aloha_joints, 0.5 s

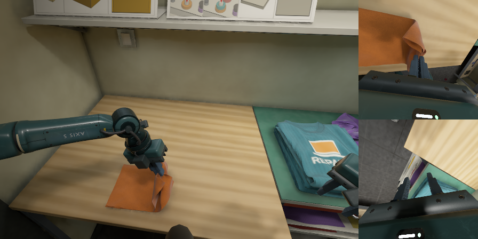R joints 109 98 -116 138 -103 80 -84, 304 -358 993, 17 0 -99, 80 58 13, 45. L joints 75 36 -93 100 -92 64 51, 433 64 912, -5 -34 -94, -18 -92 34, 3. Torso joints 456. Base. Head 0 40. Camera 114 0 1393, 77 0 -64, 0 -100 0
[1.304, 0.626, -1.618, 1.744, -1.613, 1.123, 0.885, 0.03, 1.902, 1.709, -2.018, 2.412, -1.805, 1.401, -1.465, 0.41, 0.456, 0.000, 0.000, 0.000, 0.001, 0.698]

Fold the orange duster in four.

[1.181, 0.834, -1.501, 1.694, -1.360, 1.037, 0.495, 0.04, 1.902, 1.709, -2.018, 2.411, -1.805, 1.401, -1.465, 0.41, 0.456, 0.000, 0.000, 0.000, 0.000, 0.696]
